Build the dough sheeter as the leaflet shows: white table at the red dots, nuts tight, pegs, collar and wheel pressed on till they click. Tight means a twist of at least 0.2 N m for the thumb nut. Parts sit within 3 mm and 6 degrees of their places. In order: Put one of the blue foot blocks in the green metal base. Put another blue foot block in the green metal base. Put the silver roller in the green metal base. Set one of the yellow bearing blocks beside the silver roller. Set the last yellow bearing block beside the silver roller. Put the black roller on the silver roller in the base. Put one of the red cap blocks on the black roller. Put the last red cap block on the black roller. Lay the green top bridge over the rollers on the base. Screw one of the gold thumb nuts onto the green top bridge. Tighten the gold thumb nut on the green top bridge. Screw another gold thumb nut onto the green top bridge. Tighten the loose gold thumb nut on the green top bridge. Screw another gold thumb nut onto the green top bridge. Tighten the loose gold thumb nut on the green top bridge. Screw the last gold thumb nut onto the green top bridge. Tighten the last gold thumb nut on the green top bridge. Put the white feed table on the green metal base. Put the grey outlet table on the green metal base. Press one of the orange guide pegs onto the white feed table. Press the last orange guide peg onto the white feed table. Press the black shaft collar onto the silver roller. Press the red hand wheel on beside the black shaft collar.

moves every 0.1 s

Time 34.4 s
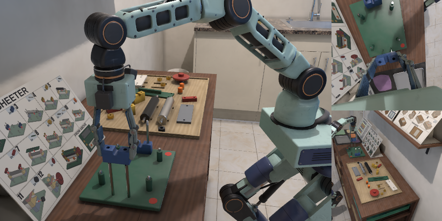C526 R472597395500600500598500481067e543523446

R500514500
R500529500
R500540500
R500541500
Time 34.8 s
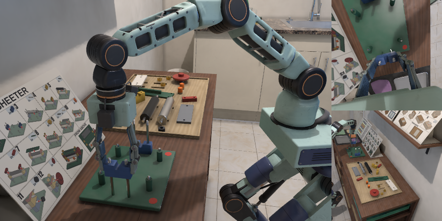C526 R472610395501600501598499481067e541525446

R499539500
R500536501e492510503
R500528501
R500518500
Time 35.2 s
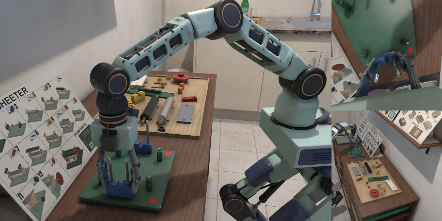C526 R472624395501600500598499481067e538529447

R500508500
hold
hold
R500501500500500500515
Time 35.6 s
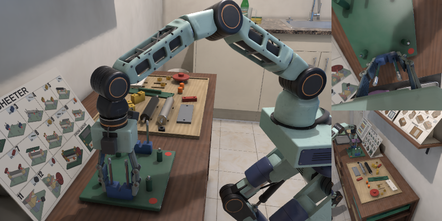C526 R472625395501600500598500481067e537530447

hold
hold
hold
hold
hold
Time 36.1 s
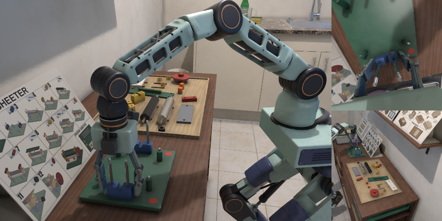C526 R472625395501600500598499481082e537530447

R500484500
R500466501
R501452505
R503450511
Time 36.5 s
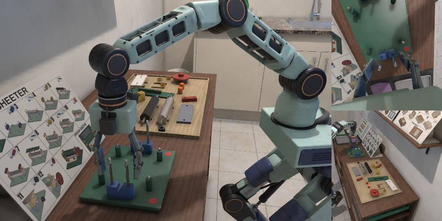C526 R472610396500600500598500481082e540525448

R506453522
R509459533
R511469544
R512481551
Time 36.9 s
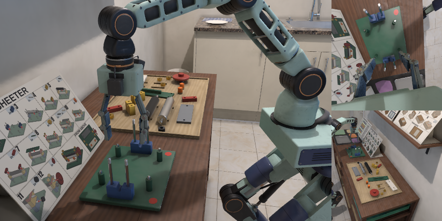C526 R476594412500600500598500481082e548514457

R513492553
R513498554
R514503555
R514506555
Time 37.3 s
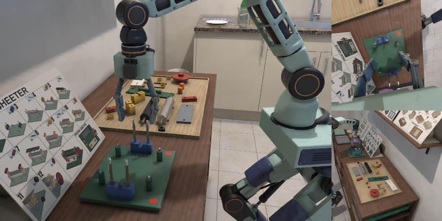C526 R481594435500600500598500481082e559505469

R513507553
R513507555
R514507555
R514506555e516493518
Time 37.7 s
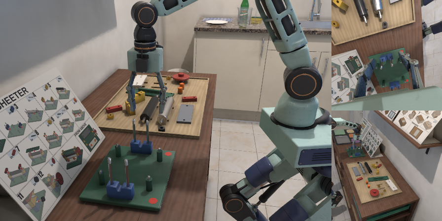C526 R487597459500600500598500481082e567500477

R513506555e515494518
R513507554501500500476
R513507554
R513507554
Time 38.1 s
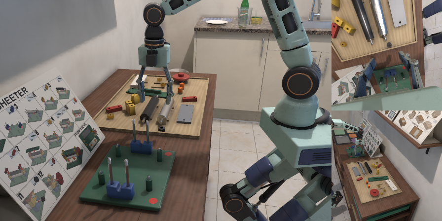C526 R493600483500600500598500481082e574498484

R514507555
R514507554
R514507555
R513509554500501499500
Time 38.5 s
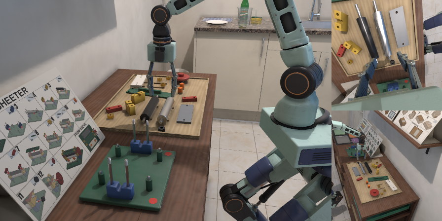C526 R498603506500600500598500481066e577498490

R512514551
R511521544
R507525527
R502524509
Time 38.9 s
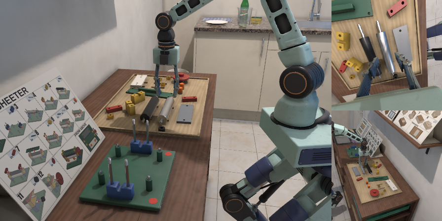C526 R502612521501600499598499480058e576501498

R500516500
hold
R500500500
hold
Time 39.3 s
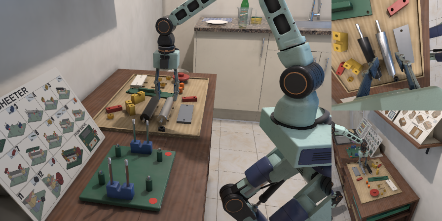C526 R502615521501600500598499480058e574502498

R500502500
R499510498
R498520496500500501500
R498526496
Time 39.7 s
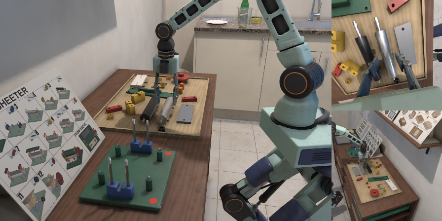C526 R501621520500600500598500480058e573503499

R499526498
R499520500
R500514500
R500507500
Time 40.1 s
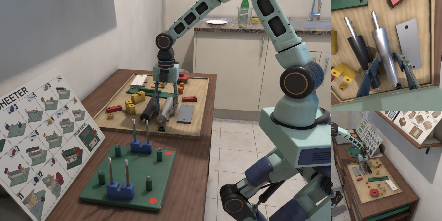C526 R501628520500600500598500480058e569506501

hold
hold
R500500500501500500468
hold
R500500500500500500500
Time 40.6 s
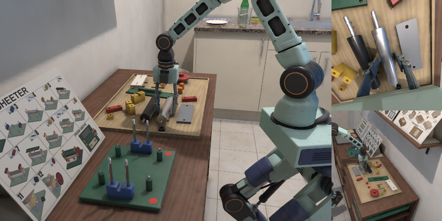C526 R501629520500600501598500480051e569506501

hold
hold
hold
hold
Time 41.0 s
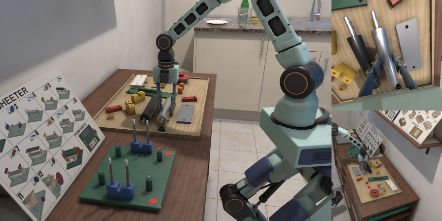C526 R501629520500600500598500480039e569506501

hold
R500485500
R500469500
R499453496
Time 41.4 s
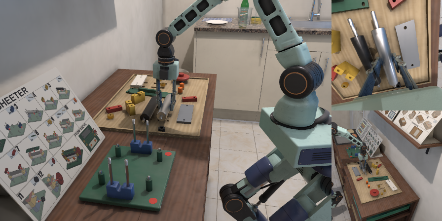C526 R501625520500600500598500480038e571504500

R498448490
R495450482
R493454473
R490463462
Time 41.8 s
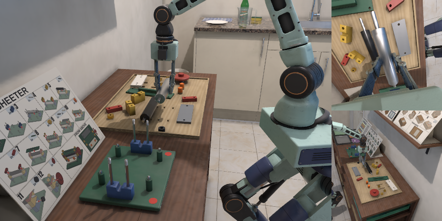C526 R499602513500600500598500480038e578498492

R489472456
R488481453
R488487449
R487493449e493501491
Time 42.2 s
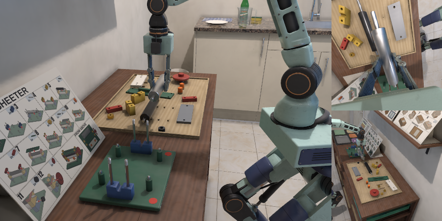C526 R494593492500600501598500480038e578496485

R487496448e490503493
R487498448
R487499447
R487499449
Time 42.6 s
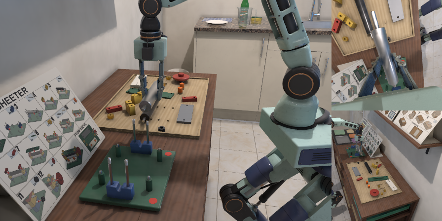C526 R489592470501600501598500480038e572498481

R487499448
R487499448
R487499448
R487498448
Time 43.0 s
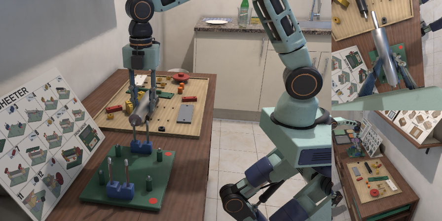C526 R483592447501600501598500480038e564502474

R487498448
R487500449
R488503454
R492509468
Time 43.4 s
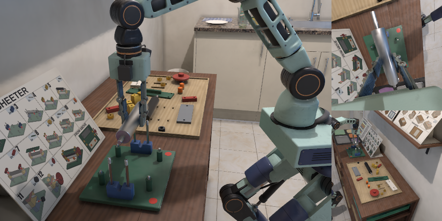C526 R478593425501600501598500480038e554508465

R496514483
R499510494
hold
hold
